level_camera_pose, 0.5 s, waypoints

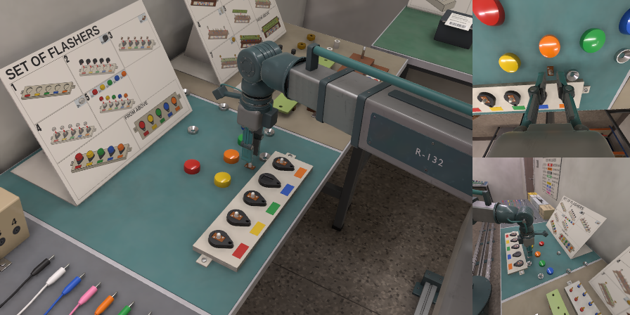R 80 727 912, 0 100 0, 53 0 85, 19. Camera 771, 4 63 77, 100 -6 0
R520682478500600500553500585019

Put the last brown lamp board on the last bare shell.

R520687478500600500553500585019
